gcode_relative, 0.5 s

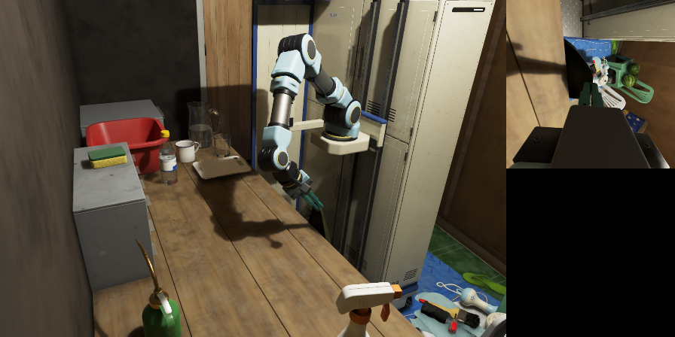R 475 -429 81, 5 66 -75, 5 75 66, 3. Camera 1288 -1018 676, -82 37 -43, 40 92 1

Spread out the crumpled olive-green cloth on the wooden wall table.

G91 G1 X-3.9 Y57.7 Z7.7 A20.7 B-1.0 C-2.6 S5.1
